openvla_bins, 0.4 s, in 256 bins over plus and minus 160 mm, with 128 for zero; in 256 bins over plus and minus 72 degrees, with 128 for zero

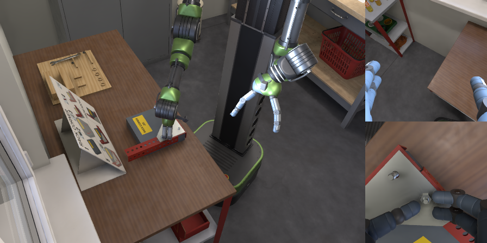R -61 53 1515, -4 67 74, -12 73 -67, 14, tips 0 -16 129, 12 16 131, -12 15 130. L 235 -5 1119, -30 94 17, -85 -34 40, 126, tips 0 75 145, 12 -74 147, -12 -74 147. Base. Camera 1229, 4 -67 -74

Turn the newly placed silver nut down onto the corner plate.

129 130 126 130 87 83 29 128 128 128 128 128 127 128 128 128 128 128 128 128 128 128 255 128 128 128 128 128 128 128 128 128 128 128 128
